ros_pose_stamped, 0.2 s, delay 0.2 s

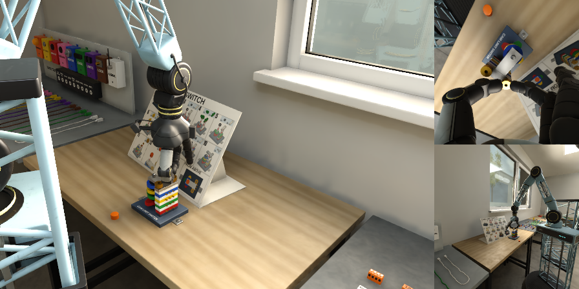R 249 -417 116, 0 0 -100, 86 -51 0, 13, tips 0 -20 158, 30 103 172, 0 16 160, -30 103 172. Camera -610 -166 636, 83 -37 -43, -39 -92 3
pose: {position: {x: 0.2485, y: -0.4167, z: 0.1163}, orientation: {x: -0.869, y: -0.495, z: -0.001, w: 0.002}}
gripper: {position: 0.0129}
thumb: {thumb_x: 0.0000, thumb_y: -0.0197, thumb_z: 0.1584}
index: {index_x: 0.0303, index_y: 0.1027, index_z: 0.1725}
middle: {middle_x: 0.0000, middle_y: 0.0164, middle_z: 0.1604}
ring: {ring_x: -0.0303, ring_y: 0.1033, ring_z: 0.1722}

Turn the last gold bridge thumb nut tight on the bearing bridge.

pose: {position: {x: 0.2472, y: -0.4173, z: 0.1171}, orientation: {x: -0.882, y: -0.472, z: 0.000, w: 0.002}}
gripper: {position: 0.0155}
thumb: {thumb_x: 0.0000, thumb_y: -0.0207, thumb_z: 0.1584}
index: {index_x: 0.0303, index_y: 0.1050, index_z: 0.1713}
middle: {middle_x: 0.0000, middle_y: 0.0170, middle_z: 0.1601}
ring: {ring_x: -0.0303, ring_y: 0.1050, ring_z: 0.1716}
